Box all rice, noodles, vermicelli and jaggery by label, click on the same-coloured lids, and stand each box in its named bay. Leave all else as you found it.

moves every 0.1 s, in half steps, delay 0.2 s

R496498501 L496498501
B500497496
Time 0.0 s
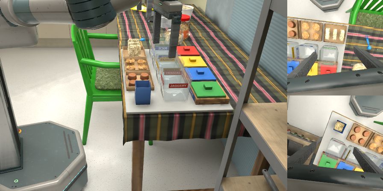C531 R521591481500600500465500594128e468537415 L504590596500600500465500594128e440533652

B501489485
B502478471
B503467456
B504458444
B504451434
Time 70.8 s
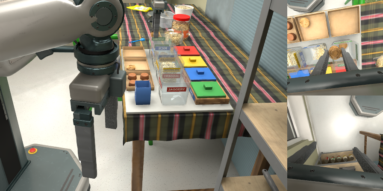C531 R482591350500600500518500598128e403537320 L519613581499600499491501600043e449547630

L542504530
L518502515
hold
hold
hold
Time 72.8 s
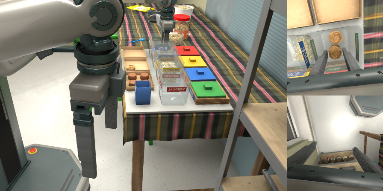C531 R482591350500600500518500598128e403537320 L533638590500600500490500600051e457554626

L499422498e497468499
L497382499
L492360494
L476362473
L454380448
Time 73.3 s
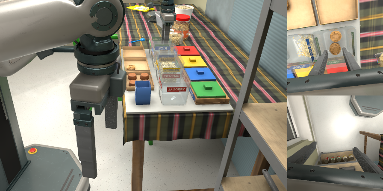C531 R482591350500600500518500598128e403537320 L533627590500600500490500600051e456550626

L432426420500500500500
L414472401
L404514389e498496501
L401540386
L401554386
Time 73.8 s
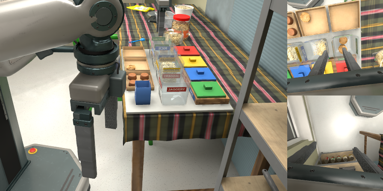C531 R482591350500600500518500598128e403537320 L523610578501600501490499600051e453545627

L402566388
L407578392
L414590401e539516474
L432596422
L452592447
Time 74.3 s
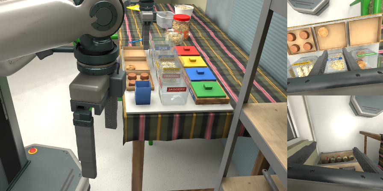C531 R482591350500600500518500598128e403537320 L505621557501600501490499600051e455546626

L472566469
hold
hold
hold
hold
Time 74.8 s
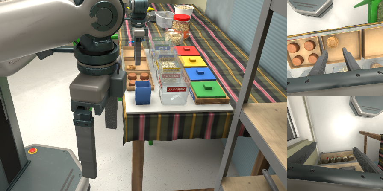C531 R482591350500600500518500598128e403537320 L498635548500600501490499600051e461550622

L498500501
hold
hold
hold
L499500503
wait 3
L496516501
L494532502
L487542500
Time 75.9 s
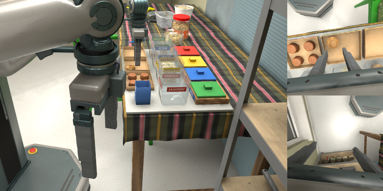C531 R482591350500600500518500598128e403537320 L498636548500600500490500600051e461550623

L478538497
L465528495
L455518492
L462508494
hold
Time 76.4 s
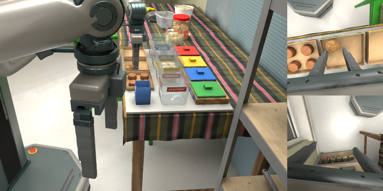C531 R482591350500600500518500598128e403537320 L495642547500600500490500600051e461553623

hold
hold
hold
L498498501500500500497
hold
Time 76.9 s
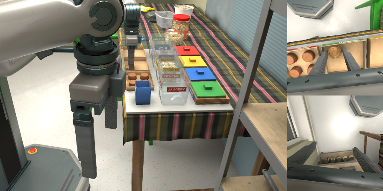C531 R482591350500600500518500598128e403537320 L490643547501600500490500600051e460554623

L498498501500500500497
hold
L498498501500500500497
hold
L501494502
L501466504e495482504
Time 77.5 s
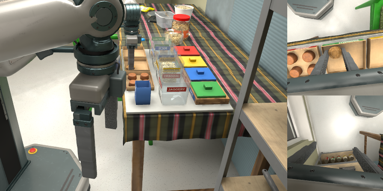C531 R482591350500600500518500598128e403537320 L490643547500600500490500600045e460554623

L505432509500500500497e489470506
L514402521e477462514
L524386538e467460520
L540390560
L551400580
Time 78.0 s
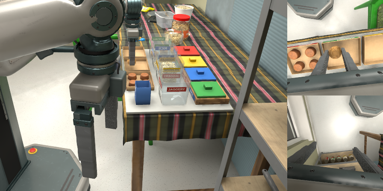C531 R482591350500600500518500598128e403537320 L492633548500600500490500600042e459551624

L563420595
L569438605
L573458612
L576470615500500500500
L578482619e482502510
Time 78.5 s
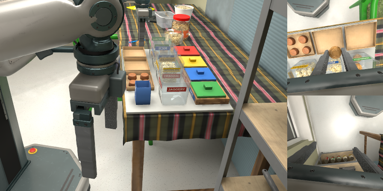C531 R482591350500600500518500598128e403537320 L503617564500600500491500600042e450547630

L577490617e491502505
L569496607e500500500
L559500590e507498495
L538502561
hold
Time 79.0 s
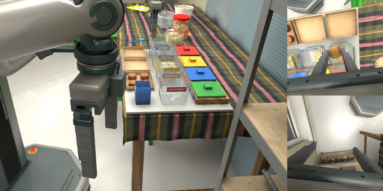C531 R482591350500600500518500598128e403537320 L517614586499600499491501600042e446548632

hold
hold
hold
hold
hold
hold
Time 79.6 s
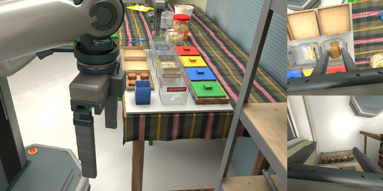C531 R482591350500600500518500598128e403537320 L521614592500600500491500600042e446548632

L499496498
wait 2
L497538497
L497576497
L497612497
L497618499
L497602499
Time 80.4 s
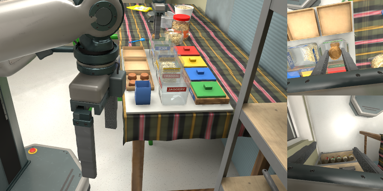C531 R482591350500600500518500598128e403537320 L521620591500600500490500600042e446549632

L496576499
L497544499
hold
hold
hold
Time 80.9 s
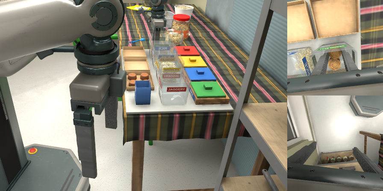C531 R482591350500600500518500598128e403537320 L521637591500600500490500600042e448554632

hold
L498498501500500500509
hold
L498492501
L498462501
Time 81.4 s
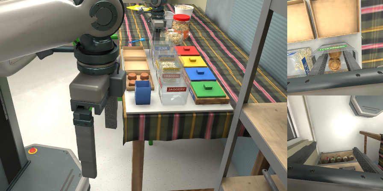C531 R482591350500600500518500598128e403537320 L521638591500600500491500600051e448554632

L497424499e496478501
L495386493e499466498
L492366484e502458495
L485370457
L474388426
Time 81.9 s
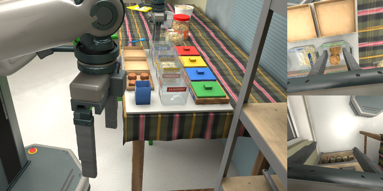C531 R482591350500600500518500598128e403537320 L521629591500600500491500600051e447552632

L465428394
L458468373
L454506363
L453532360e560486458
L452548362e567488449
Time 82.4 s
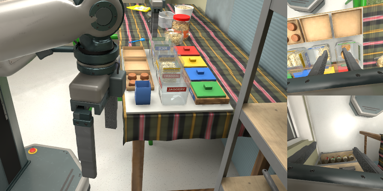C531 R482591350500600500518500598128e403537320 L516610574501600500490500600051e450546630

L452558362
L453562364
L455566365
L455568365e585508422
L456568369e585510415
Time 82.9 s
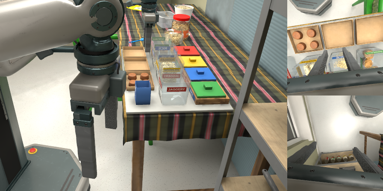C531 R482591350500600500518500598128e403537320 L508620548500600501490499600051e462544621

L460566387
L469560411
L478544444
L488524470
hold
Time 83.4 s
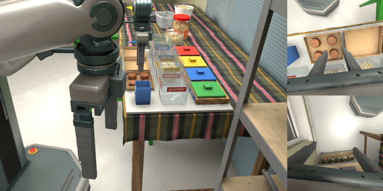C531 R482591350500600500518500598128e403537320 L501633525500600501490499600051e477546606

hold
hold
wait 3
L499498504
hold
hold
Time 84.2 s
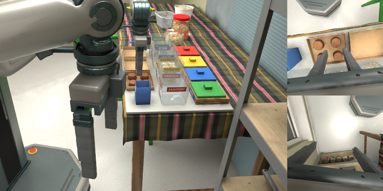C531 R482591350500600500518500598128e403537320 L500635523500600500491500600051e480547603

hold
hold
L498500501500500500497
hold
L498508501
L497526503
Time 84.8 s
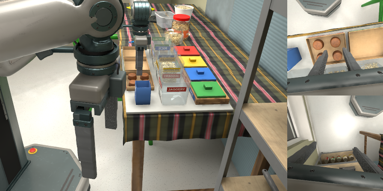C531 R482591350500600500518500598128e403537320 L500635523500600500490500600051e479547603

L503540503
L513544506
L526536508
L539524510
L539512508
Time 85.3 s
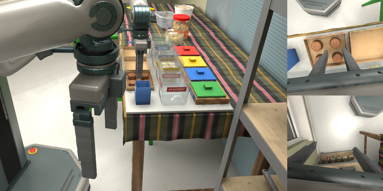C531 R482591350500600500518500598128e403537320 L500639523500600500490500600048e480550603

hold
hold
hold
hold
hold
